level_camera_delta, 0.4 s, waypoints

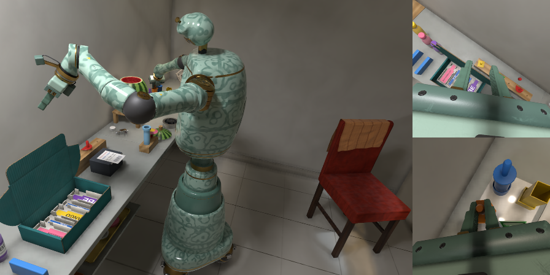R -327 768 2058, -26 79 56, 91 0 42, 14. L -511 424 875, -61 78 -8, -14 0 99, 34. Base. Camera 888, 5 50 87, 100 -10 0

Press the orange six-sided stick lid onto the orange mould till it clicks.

R501494496499500500487 L500501499500500500500 B500500500
